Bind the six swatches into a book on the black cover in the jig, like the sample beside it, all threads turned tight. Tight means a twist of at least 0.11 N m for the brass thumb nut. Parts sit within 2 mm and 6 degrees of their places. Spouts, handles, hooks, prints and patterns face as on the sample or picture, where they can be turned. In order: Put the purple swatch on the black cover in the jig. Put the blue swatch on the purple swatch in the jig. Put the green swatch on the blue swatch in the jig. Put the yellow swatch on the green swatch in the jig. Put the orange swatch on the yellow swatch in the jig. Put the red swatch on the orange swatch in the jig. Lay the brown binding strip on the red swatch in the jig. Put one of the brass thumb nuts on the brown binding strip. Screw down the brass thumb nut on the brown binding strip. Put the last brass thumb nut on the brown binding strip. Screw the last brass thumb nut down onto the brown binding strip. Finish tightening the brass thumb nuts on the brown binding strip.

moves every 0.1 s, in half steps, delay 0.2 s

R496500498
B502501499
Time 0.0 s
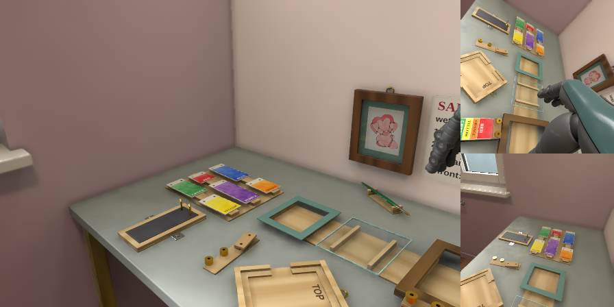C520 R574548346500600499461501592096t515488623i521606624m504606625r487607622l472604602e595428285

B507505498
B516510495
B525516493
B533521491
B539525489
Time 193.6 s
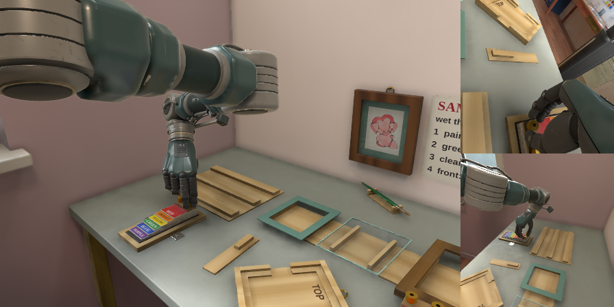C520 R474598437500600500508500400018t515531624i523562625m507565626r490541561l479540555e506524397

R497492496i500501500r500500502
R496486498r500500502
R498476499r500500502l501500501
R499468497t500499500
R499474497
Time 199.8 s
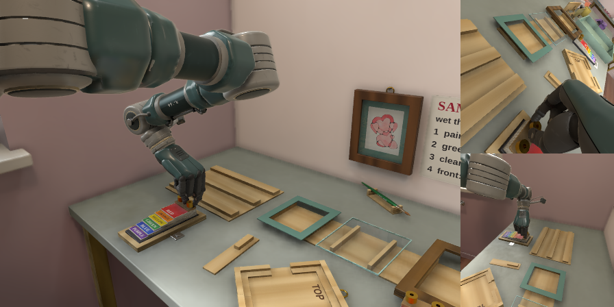C520 R474598438500600501583500444000t512535623i516558625m507544566r490541558l479540553e505517400

R494500495499556502500
R494500495499552502500
R494498495499550502500
R494500495499550502500t508526489i504478490m500500499r500501500l500501499
R493500496499550502500
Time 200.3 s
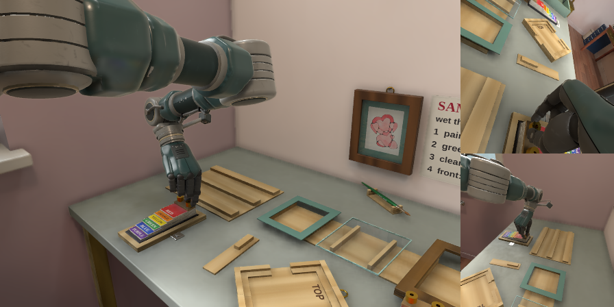C520 R474598437500600500544500410002t513535624i516557625m507545563r490542556l478541551e504520399

R493500496500550500500
R495498497500550500500t509526489i502478490
R495498497502548501500
R495500497501548503500t511526489i502478490e515500487
R495500497501540503500
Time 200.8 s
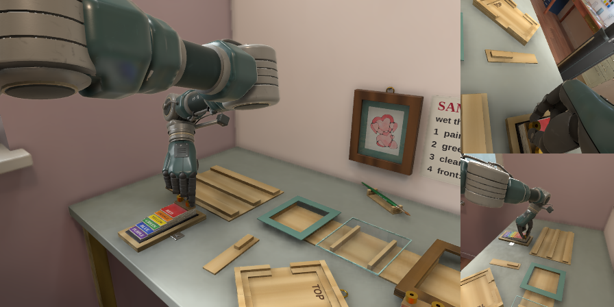C520 R474598437501600499502499400001t512535624i518557625m507545562r490543556l478542551e506521398

hold
R493500501502506501500t512526489i504479491
hold
hold
R496500500
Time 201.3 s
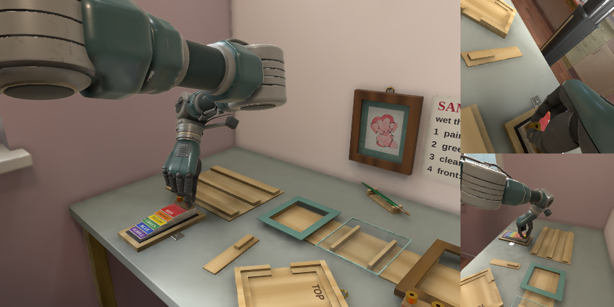C520 R474598436500600499480499402002t514535624i516557625m507545562r490543556l478542551e509521395

R496500500502502501500
R496500500502518501500
R496500500502534501500
R496500500502542501500t504525489i504478490
R498500504503544499500t494510495i504482491
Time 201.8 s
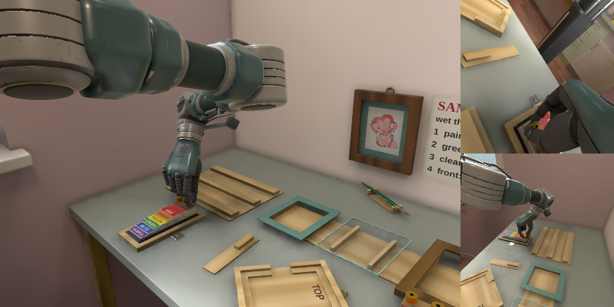C520 R474598436500600499472499404000t523545621i517552623m507545562r490543556l478542551e509521395

R500500504503542499500
R498502504502536501500t493510495
R498502504504520502500t490489506i499508503m499499512r500497510l501497509
R498502504504508502500t490492505
Rt490494504i499507502
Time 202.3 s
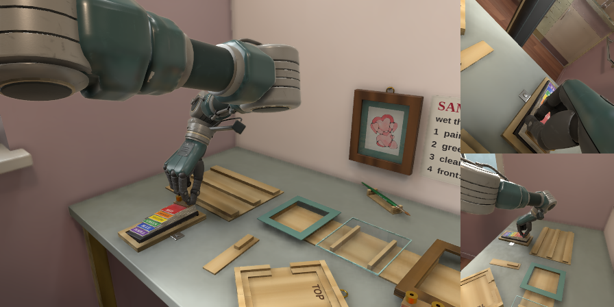C520 R474598436500600498441499419000t525549619i517551623m507545563r490543556l478542551e514521391

Ri499500500m500500503
R495502502503498499500t497508497i502490497m500500499r500501499l500500499
Rt498517492i503480492m500500497r500500497l501500497
Rt499522489i504476488
Rt498517491i501482490
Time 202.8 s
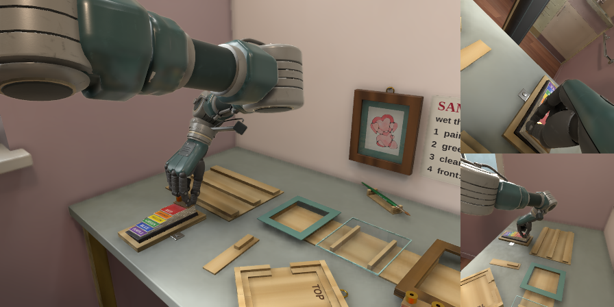C520 R474598436500600499440499420000t520544623i517554625m506544573r490540565l479539559e515521390

Rt496504497i496493495m500500501r500500501l500500501
R493500501t497487501i497507500m500500503r500500502
Rt498482502i497514501l500500503
Ri498514502r500500502l500500502
Rt496485502i498514502
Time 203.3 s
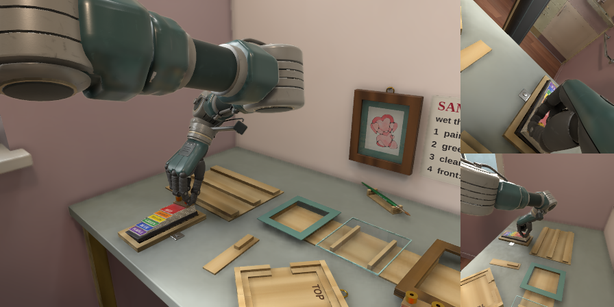C520 R474598436500600499440499420000t518542622i517554623m506544573r490540564l479539558e515521390

Rt498494501i499505501
Rt500499500i500501500
Rt500501500i500498500
R499498497
hold
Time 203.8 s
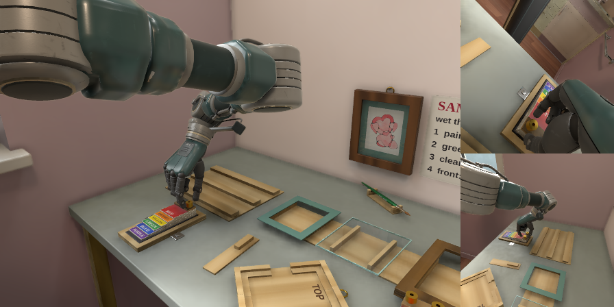C520 R473598436500600500441500420015t515526624i515568625m506544574r490540566l479539559e514521390

R499496497
R499494497
R499490497
R499484497
R499478497
R491480505500492500500
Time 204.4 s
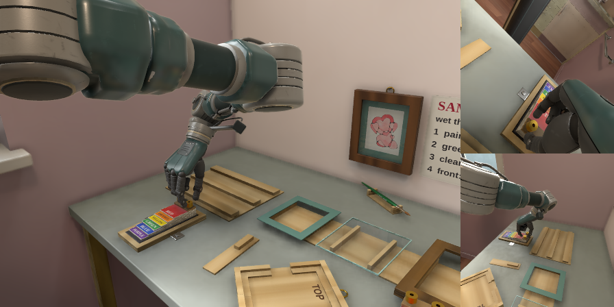C520 R473597436500600500441500420013t515527624i515567625m506544574r490540566l479539560e515521390

R476488517500476500500
R464498529500462500500
R462500533500458500500
R471500524503442499500
R485498508503414499500
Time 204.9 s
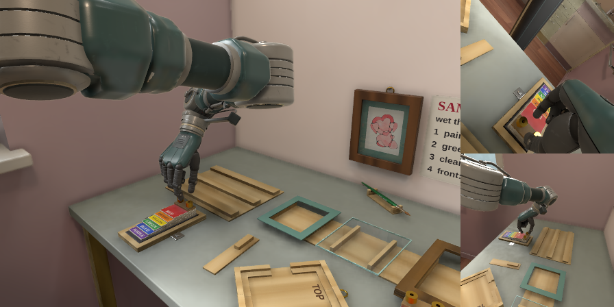C520 R470594440500600500453500412013t515527624i515567625m506544574r490540566l479539560e510521394

R494498499503390499500e454486535
R497500496503382499500
R499500497503382499500e478466523
R500500496501382498500
R500498496501382498500
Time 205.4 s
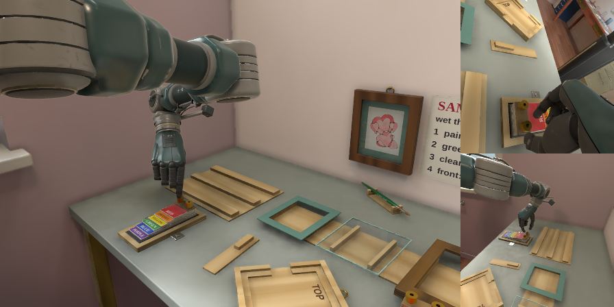C520 R466594444499600501527501404013t515527624i515567625m506544574r490540566l479539560e498519404

R500500496501382498500
R501500498503382499500e525470490
R501498498503382499500
R499498497501382498500
R499498497501382498500
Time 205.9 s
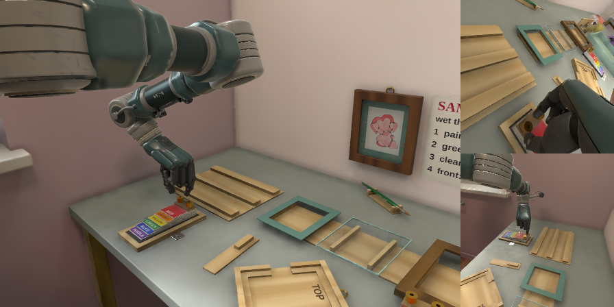C520 R467594443500600500597500474013t515527624i515567625m506544574r490540566l479539560e500512404

R499498497500406500500
R499498497502450501500
hold
hold
hold
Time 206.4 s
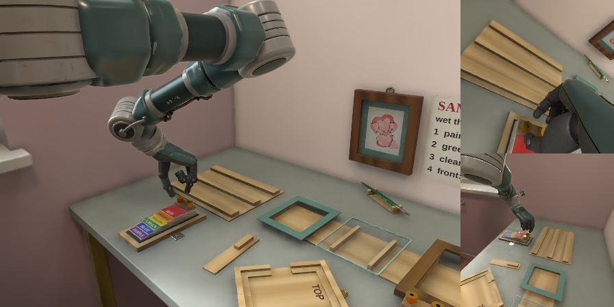C520 R467594443500600500584500555013t515527624i515567625m506544574r490540566l479539560e511506397

R498510499
R498518499t500502500i500497500
R496520498t500504500i500495500
R499514497i500495500
R499508497t500504500i500495500
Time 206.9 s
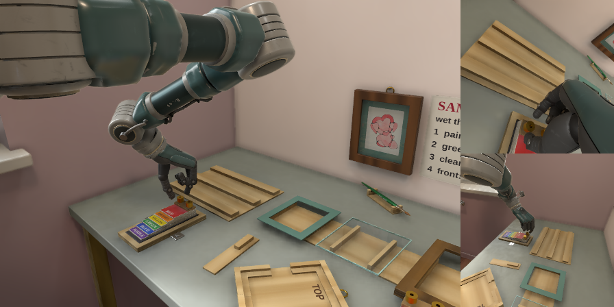C520 R466596444500600500583500555013t515527624i515566625m506544574r490540566l479539560e510507398

Rt500503500i501495500
Rt500503500i501495500
Rt500501500i500500499
Rt501508497i502490496m500500499r500501499l500500499
R496500498500506500500t502518494i503480492m500500497r500500497l501500498
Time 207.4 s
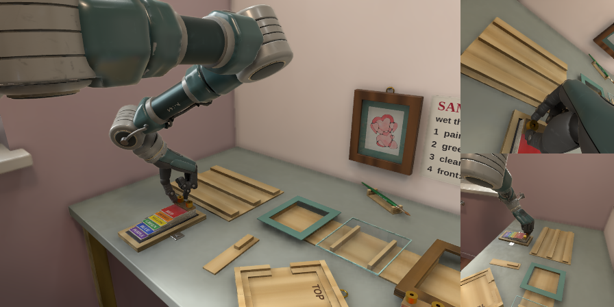C520 R466598443500600500584500555005t515532624i516560626m506544574r490540566l479539560e510508398

R498500499498534499500t503525490i505473488l501500497
R498498499498568499500m500500497r500500497
R496498498500590500500m500500497r500500497l501500497
R497498496500596500500t506525490i504476489m500500497r500500497
R498498495498596499500t508525490m500500497r500500497l500500498
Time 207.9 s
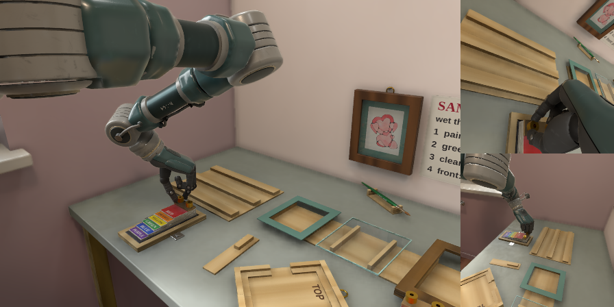C520 R467598444500600500596500527003t512533624i516558625m506544571r490540563l479539557e506510401

R498498495497592501500i504476489m500500497r500500497l500500498
R497498496497586501500
R498500495499582502500t508521492i501478490m500500497r500501498l500501498
R496500494500574500500t508523491i503476489m500500497
R496498494500568500500
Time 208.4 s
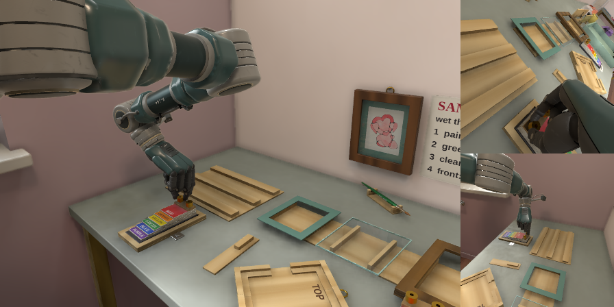C520 R467598444500600500587500450001t512535623i517558625m506544566r490540559l479539553e498516405

R495498496497560501500t509524490m500501498r500501499l500501499
R495500496499554502500
R494500495499550502500
R495500496499548502500i503478490r499501499l500501499
R495500496499548502500
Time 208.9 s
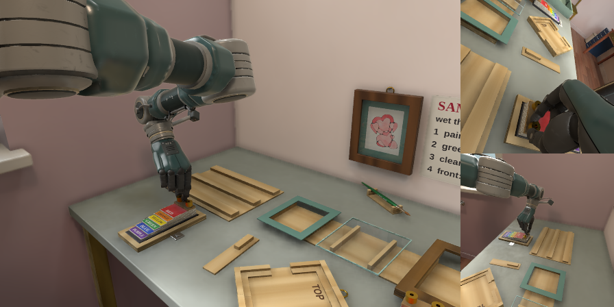C520 R468598444501600500548500412002t514534623i517557625m506545563r490541557l478541551e496520405

R495500496502550501500
R495500496502550501500
R495498497500550500500
R495498497499550502500
R496500498501546503500
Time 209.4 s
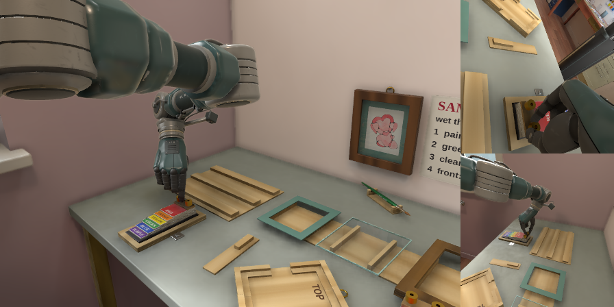C520 R468598443501600500506500400002t515534624i516556625m506545563r490542556l478542551e498522403

R497500496502530501500
hold
hold
Rt506527489r500501500
Rt498515494i503486494
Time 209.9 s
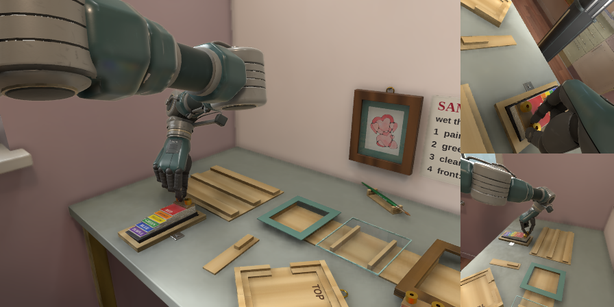C520 R467598443500600499480500402000t520540622i517550622m506545563r490542556l478542551e501522401

Rt497516493i503484492
R499500497500510500500t494498503i498509503m500498512r500498510l501497509
R498500499500526500500
R498500499500540500500t495500502
R499502497500544500500t497506498i501495499m500501501r500500501l500501501
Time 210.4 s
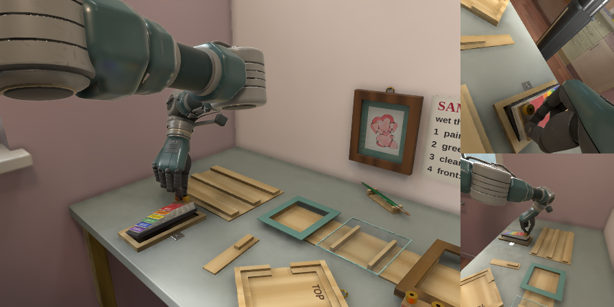C520 R467598443500600500475500403000t520540623i517552623m506543569r490541561l479539555e502522401

R499502497500542500500t498516493i503484494m500500497r500500497l500501498
R499502497502538501500t500523488i505477489l501500497
R499502497500530500500i504478489m500500497r500500497l501501497
Rm500500497r500500497
Rt497499502i500501502m500500503r500500504l500500503
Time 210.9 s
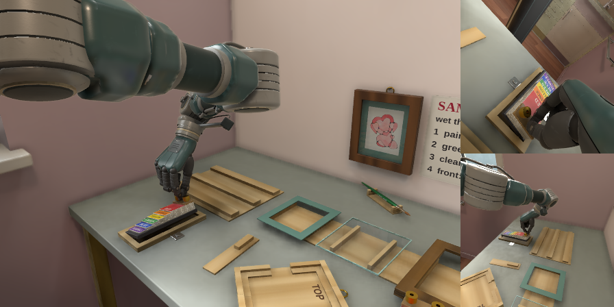C520 R467598443500600500444500417000t518544623i517551624m506543571r490540563l479539557e507523397

R496500498502500501500
Ri500500501r500500504
Rt499510496i501491497m500501500r500500499l500500499
R498502499500502500500t500521491i503481491m500500497r500500497l500500497
R496502498500516500500t501527487i505475487
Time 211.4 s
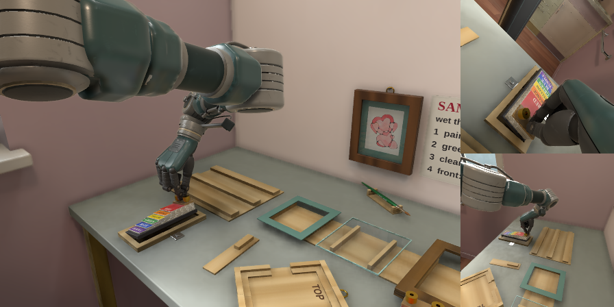C520 R467598443500600500440500420000t517543625i517550625m506543574r490540566l479539559e508523395

R496502498500534500500t501526487i505476487m500500497r500500497l501501497
R499502497500544500500t501526488m500500497r500500497
R499502497500544500500t502526487i505476487m500500497l501501498
R498502499500540500500m500500497r500500497l500500498
R498502499502536501500m500500497l500500498
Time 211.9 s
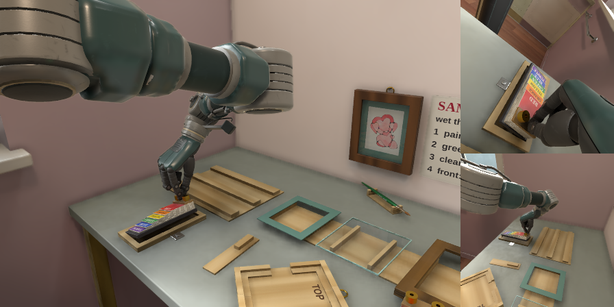C520 R467598443500600499423500436000t515544624i517550625m506543569r490540561l479540555e512523393

R498504499502522501500m500500497r500501497l500500498
R498504499m500500497l500501498
R497504501500502500500r500501498
Rm500501498r500501498
Rl500501499
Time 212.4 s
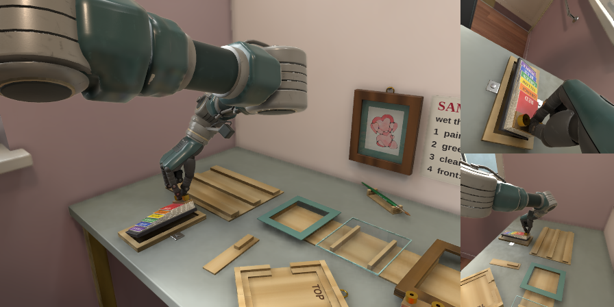C520 R467598442500600500412500452000t513543624i517551625m506543564r490541558l479541552e516522388

Rm500501499r499501499
R498504499500508500500r499502499
R498504499500526500500
R498504499501540498500
R498504499503544499500
R498504499502542501500
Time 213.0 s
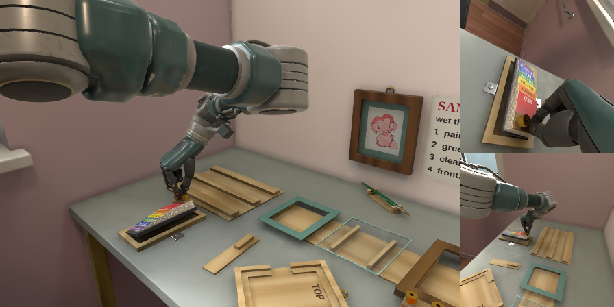C520 R467598443500600499409500459000t512543624i517551625m506545563r490543556l478542551e517522387

R500504500500540500500
R500504500500530500500
R500504500500516500500
hold
hold
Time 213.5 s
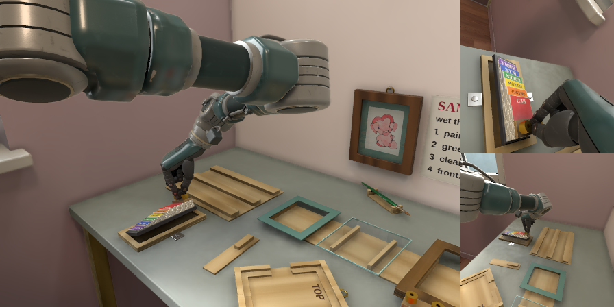C520 R467598442500600500400500492000t511544623i517551625m506545563r490543556l478542551e523520380

Ri505475487
Rt506515493i503484492m500500502r500499502l500499501
Rt505497499i500502498m500499507r500498506l501498505
Rt504485501i498514500m500499507r500499506l501498507
Rt504484502i498515501r500498508l501498506
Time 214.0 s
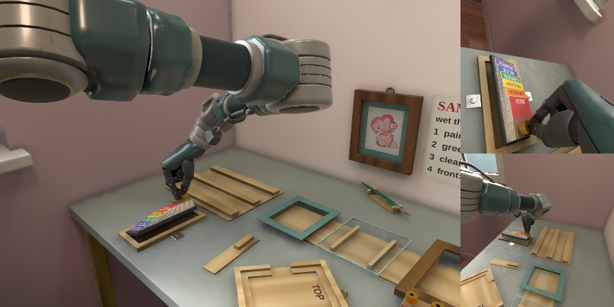C520 R467598442500600499400500494000t511544623i517551625m506545564r490543557l478541551e523519380

Rt504482503i498515502m500500502l500499504
Rt505481503i497516503m500500502
Rt506481503i497518503m500500502
Rt506481503i496519503m500500502
Rt501496501i499504501m500500502
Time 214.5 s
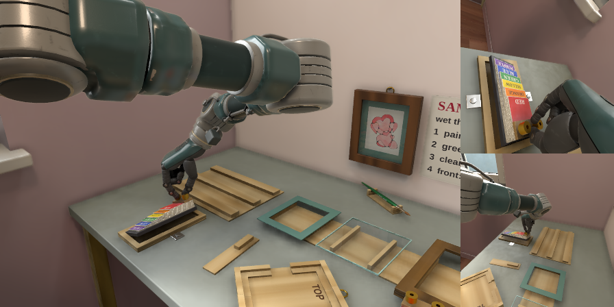C520 R467598442500600500400500494007t514531623i516562624m506544571r490540566l478539559e523519380

Rt498504500i500496500m500500502
Rt498507499
R499496497i501495499
Rt499503500
R498496499500492500500
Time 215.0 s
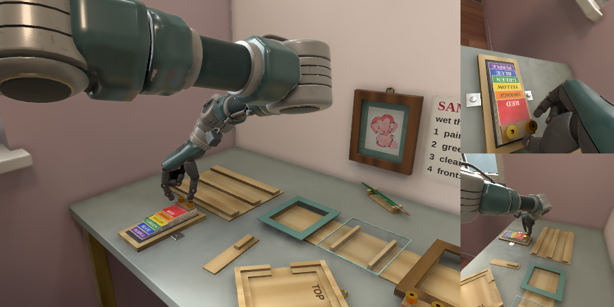C520 R467598443500600500400500494016t516525624i515568626m506543574r490540566l478539559e523520380

R499496497503454499500e475504532
R498496499503414499500
R496498500503390499500
R496500498501384498500
R497500496501382498500
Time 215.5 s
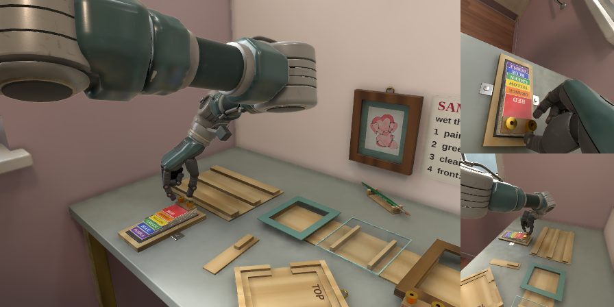C520 R467598443500600501410500457013t515527625i515567625m506544574r490540566l478539559e519520385

R499498497501382498500
R499500497501382498500
R499500497501382498500
R497500496501382498500
R497498496501382498500e474480521
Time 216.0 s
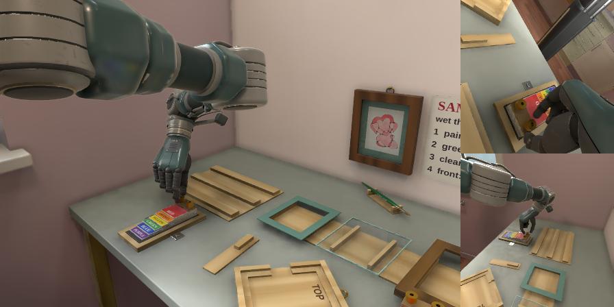C520 R467598443499600501489501401013t515527625i515567625m506544574r490540566l478539559e502523400

R497498496502382496500
R498498499502384496500
R498500499501384498500
R498500499500384500500
R499500497502384501500
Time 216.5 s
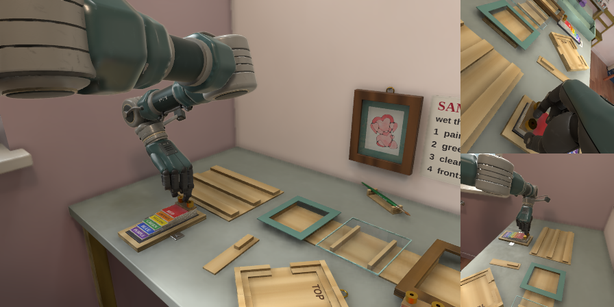C520 R467598444500600500580500440013t515527625i515567625m506544574r490540566l478539559e497518405

R497498496503384499500
R497498496503384499500e547470472
R496498498501392498500t500503500i500498500
R499500497500430500500t500505500i500496500
R499502497500472500500t500505500i500496500
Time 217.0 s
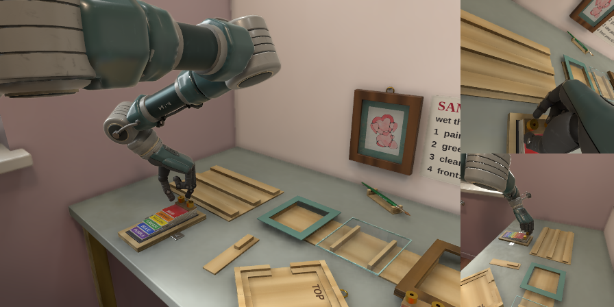C520 R466598444500600500593500536013t515527625i515567625m506544574r490540566l478539559e506512401

R498502499t500505500i500496500
Rt500505500i500495500
Rt500505500
R499500497t501505498i501495498
Rt501515495i502486495m500500498r500501498l501500499
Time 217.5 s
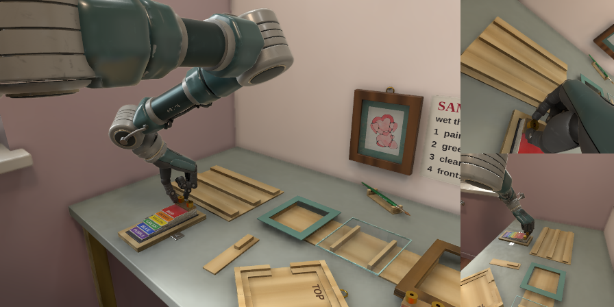C520 R466598444500600500583500555004t515534625i515562626m506544574r490540566l478539559e510510397

R499502497500502500500t502524490i504477490m500500497r500500497l501500497
R496500498500516500500t503526488i505475489
R496500498500532500500t503526488i505475489m500500497r500500497l501501497
R498500499500546500500t503526489m500500497r500500497
R499498497500554500500m500500497l501501498
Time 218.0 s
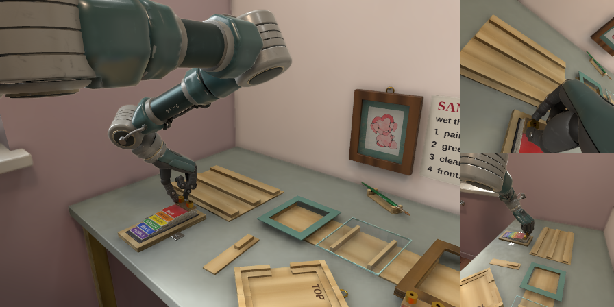C520 R466598443500600500587500549001t515536624i515560625m506544571r490540563l479539556e509510398

R499498497500558500500m500500497r500500497l500500498
R499498497500560500500
R500500496498560499500t509526489m500500497r500501497l500500498
R498500495498560499500
R498500495498556499500t513526489m500500497r500501498l500501498
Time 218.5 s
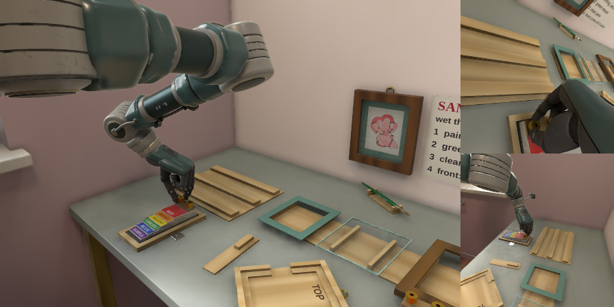C520 R467598444500600501600500503001t508536623i516560625m507544567r490540559l479540553e503514402

R496498494499552502500
R496498494499550502500
R496500494499550502500t513526489m500501498r500501499l500501499
R495500496500546500500e485504508
R495500496500540500500
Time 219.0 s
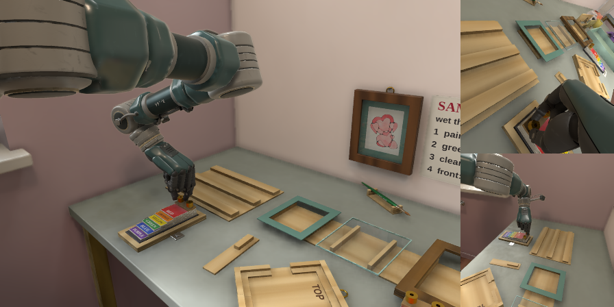C520 R467598444500600500590500457001t510536624i516560625m507544564r490541557l478541551e499517404

R495498496500524500500t512527489i504477490r499501499
hold
R497498496499502502500
Rt511526488i500475488r500501500
hold
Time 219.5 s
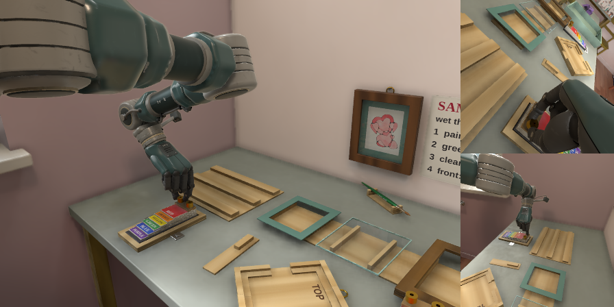C520 R467598443500600500578500438001t513536624i521560625m507545562r490543556l478542550e497518405

Rt506514495i499485494
R497498496t500501500i504500500r500499500
Rt500501500i504501501
Rt501500500i502502500
Rt501499500i501502500
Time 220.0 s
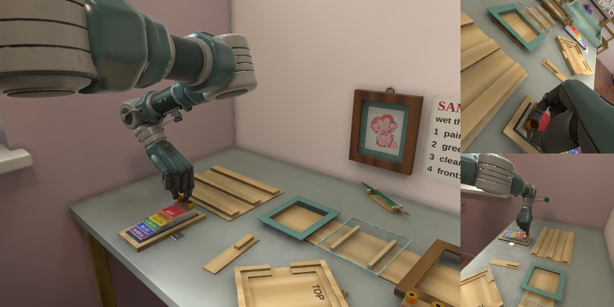C520 R467598444500600500578500438004t513534624i520561625m507545562r490543556l478542550e497518405

Rt501498500i501502500
Rt501493499i498506500m500499504r500499503l501498502
Rt501494500i497505500m500498507l501498505
Ri495502500m500498508r500499507
Rt501499500m499500506
Ri497499500m499500505l500499504
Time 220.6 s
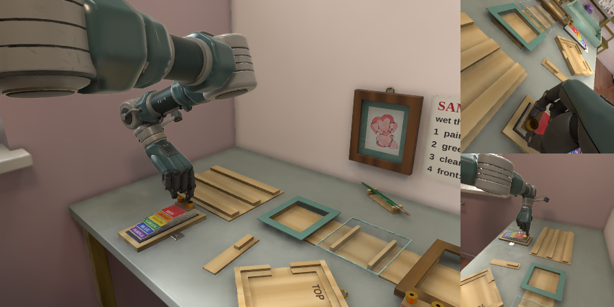C520 R467598444500600500578500438012t514529624i520567626m507544566r490541558l479540553e497518405

R499498497r500500502l500499504
R499496497m500500502r500500502
Ri499500500r500500502
R499494497
R499490497r500500501
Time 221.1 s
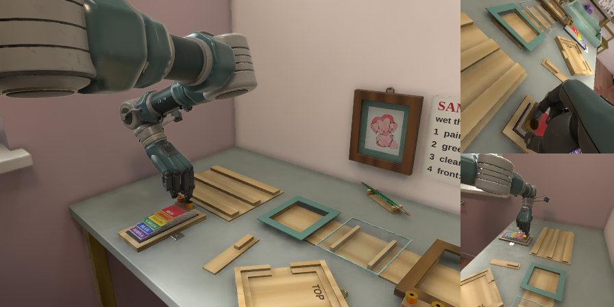C520 R467598444500600500578500438012t515528624i516567626m506543574r490541564l478539559e497518405

R498478499
R496464498e502472505
R488448497e500454509
R474434494e490440515
R466436492e487444514
